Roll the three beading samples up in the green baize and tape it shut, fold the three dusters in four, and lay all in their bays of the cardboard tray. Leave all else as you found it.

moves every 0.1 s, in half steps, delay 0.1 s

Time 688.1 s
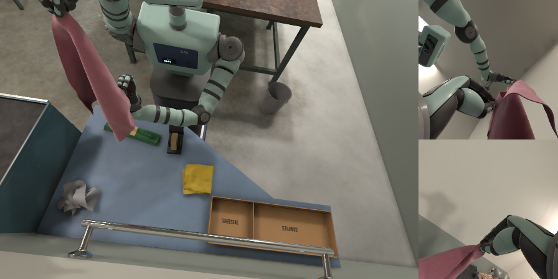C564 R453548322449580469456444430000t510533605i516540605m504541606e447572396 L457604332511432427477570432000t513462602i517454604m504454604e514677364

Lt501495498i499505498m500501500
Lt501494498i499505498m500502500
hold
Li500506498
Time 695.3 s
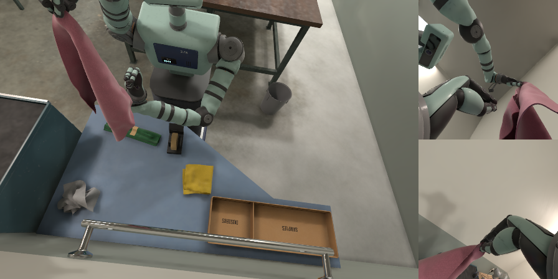C564 R453548322449580469456444430000t510533605i516540605m504541606e447572396 L461602338511432427477570432000t511465605i518459605m503459605e518679364

hold
hold
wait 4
L502504502
L502512502498498500500t500498499i500498500m501500500
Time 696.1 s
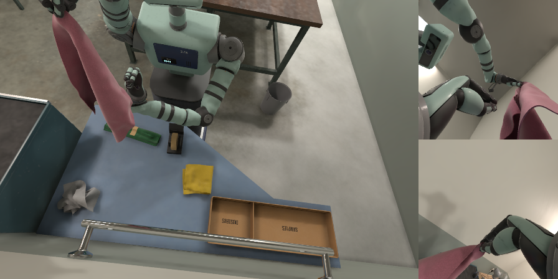C564 R453548322449580469456444430000t510533605i516540605m504541606e447572396 L461602338511432427477570432000t511465604i518459605m503459605e518679364

L502518500496496499500t500503500i501491502m500495500
L502522498496496499500t500502500i501495501m500497500
L502520498496496499500t500507500i500491500m500492500
L502516498496496499500t501502500i500496500m500498500
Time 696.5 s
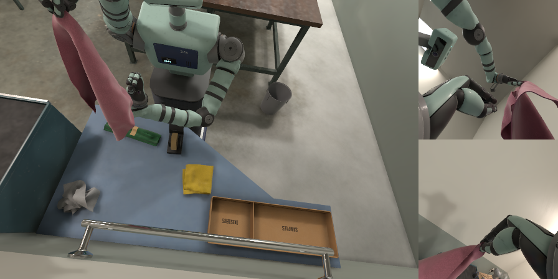C564 R453548322449580469456444430000t510533605i516540605m504541606e447572396 L461607338513431429479568430000t511468604i519456606m503455605e519681364

L504516499496496499500t501506500i500490500m500494500
L504514499t501502500i500497500m500498500
L502510498500500500500t500507500i500493499m500493500
L500508498t500502500i499499499m500498500
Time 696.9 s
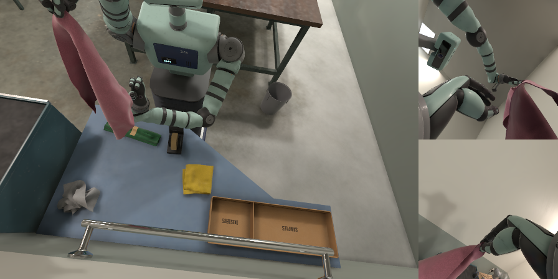C564 R453548322449580469456444430000t510533605i516540605m504541606e447572396 L462611337514429431481567428011t512473604i519448606m503450605e520683365

L501504494t500506500i499494499m500493500
L502500490t501506500i499494500m500493500
L500494482i500495500
L499490475t500503500
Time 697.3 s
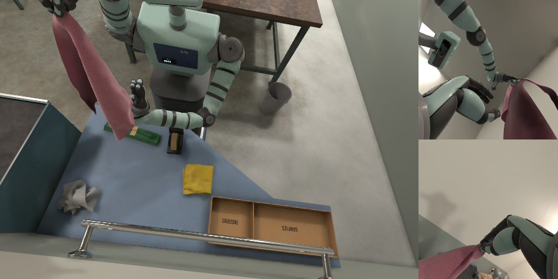C564 R453548322449580469456444430000t510533605i516540605m504541606e447572396 L462612335514429431481567428024t513479604i517442605m503442605e521683365

L498486481
L498484491
L500480498
L500474502
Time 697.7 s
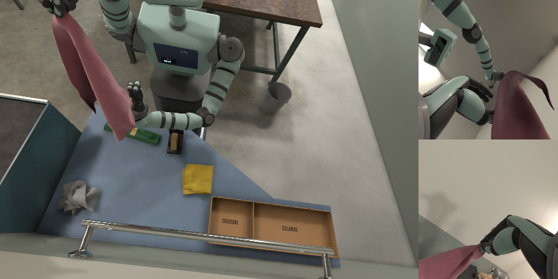C564 R453548322449580469456444430000t510533605i516540605m504541606e447572396 L461610331514429431481567428028t513481604i518441605m503440605e519680364

L499472504
L499474504
L497476505
L496480509
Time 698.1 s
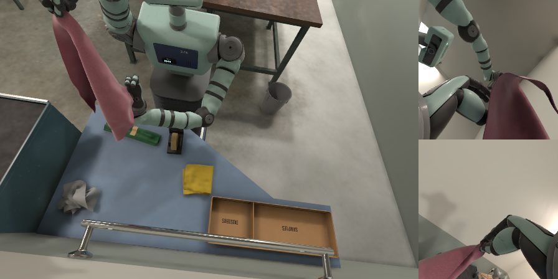C564 R453548322449580469456444430000t510533605i516540605m504541606e447572396 L461604331514429431481567428028t513481604i518441605m503440605e519678362

L493486511
L493492513
L490494516
L488496518
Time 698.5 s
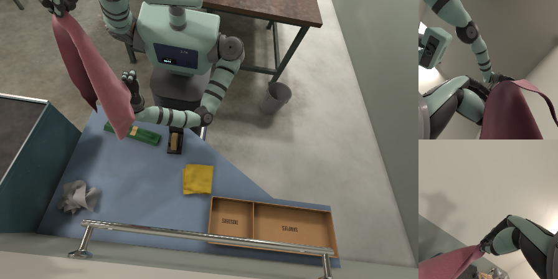C564 R453548322449580469456444430000t510533605i516540605m504541606e447572396 L460602333514429430481567428028t513481604i518441605m503440605e517676362

L488496516
L491496512
hold
hold
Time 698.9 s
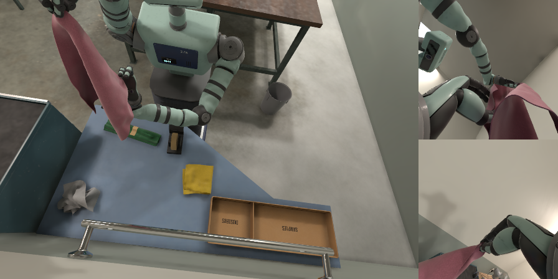C564 R453548322449580469456444430000t510533605i516540605m504541606e447572396 L457602335514429431481567428028t513481604i518441605m503440605e515676363

L502498502
hold
hold
hold
hold
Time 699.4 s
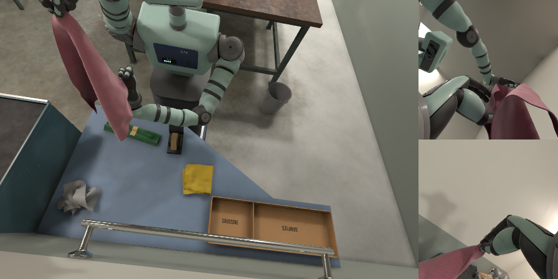C564 R453548322449580469456444430000t510533605i516540605m504541606e447572396 L457602335514429431481567428028t513481604i518441605m503440605e515676363

hold
hold
hold
hold
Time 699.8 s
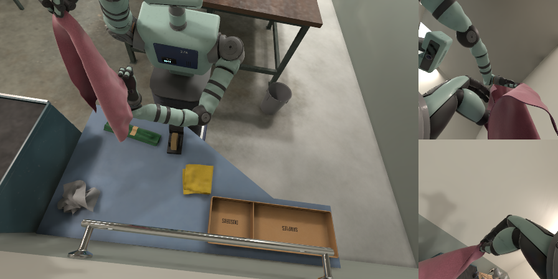C564 R453548322449580469456444430000t510533605i516540605m504541606e447572396 L457602335514429431481567428028t513481604i518441605m503440605e515676363

hold
hold
hold
hold
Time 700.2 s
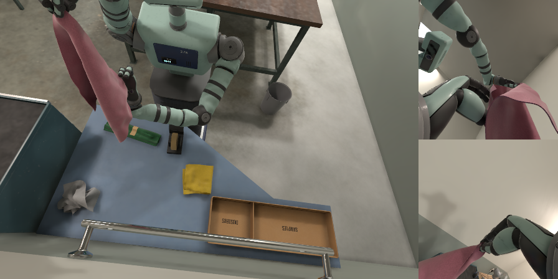C564 R453548322449580469456444430000t510533605i516540605m504541606e447572396 L457602335514429431481567428028t513481604i518441605m503440605e515676363

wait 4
L500498498
L499498494
L496498491
L494500490
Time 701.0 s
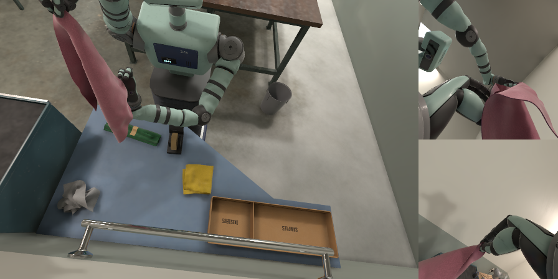C564 R453548322449580469456444430000t510533605i516540605m504541606e447572396 L457602334514429431481567428028t513481604i518441605m503440605e515676363

L489500495
L483496502e489486495
L482496506e491482494
L486498509e492486498
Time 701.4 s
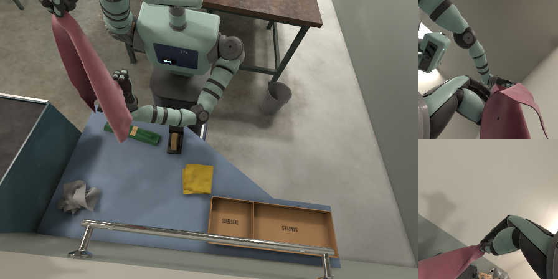C564 R453548322449580469456444430000t510533605i516540605m504541606e447572396 L454602333514429431481567428028t513481604i518441605m503440605e513674363

L492496508
hold
hold
hold
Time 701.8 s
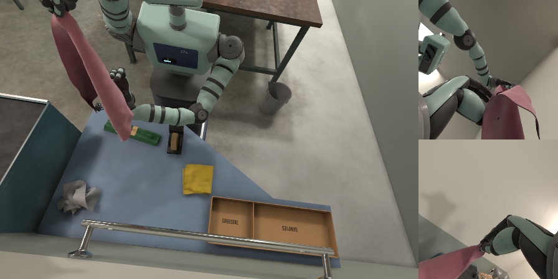C564 R453548322449580469456444430000t510533605i516540605m504541606e447572396 L452602334514429431481567428028t513481604i518441605m503440605e511672362

hold
hold
hold
hold
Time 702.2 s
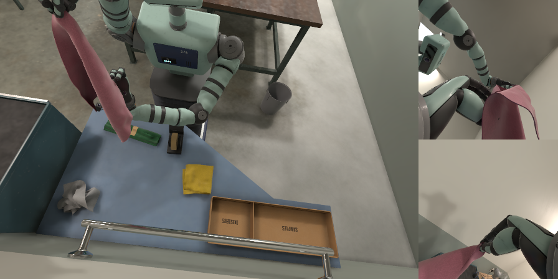C564 R453548322449580469456444430000t510533605i516540605m504541606e447572396 L452602334514429431481567428028t513481604i518441605m503440605e511672362

hold
hold
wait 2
L505498503
L512500503
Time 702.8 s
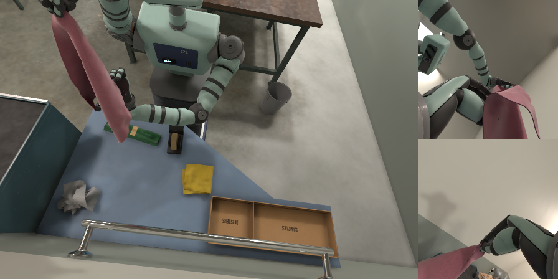C564 R453548322449580469456444430000t510533605i516540605m504541606e447572396 L452603334514429431481567428028t513481604i518441605m503440605e511672362

L516502502
L516504502
L514504503
L512506503
